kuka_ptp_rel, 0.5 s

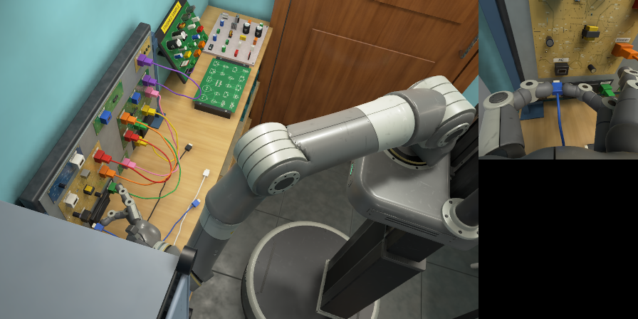R joints -42 80 2 85 78 -85 102, 708 329 977, 97 -13 -19, -13 -99 0, 13, tips 0 -20 158, 30 107 170, 0 16 160, -30 107 170. Torso joints 988. Base. Camera 342 651 1946, 8 -56 -83, -95 -31 11

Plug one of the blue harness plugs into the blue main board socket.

PTP_REL {A1 -4.16, A2 -4.93, A3 -0.02, A4 9.98, A5 5.41, A6 -6.98, A7 6.70}
GRIP(0.0)
SET_thumb({thumb_x 0.0, thumb_y 4.6, thumb_z -2.2})
SET_index({index_x 0.0, index_y -11.0, index_z 5.0})
SET_middle({middle_x 0.0, middle_y -4.7, middle_z -2.5})
SET_ring({ring_x 0.0, ring_y -8.2, ring_z 5.0})
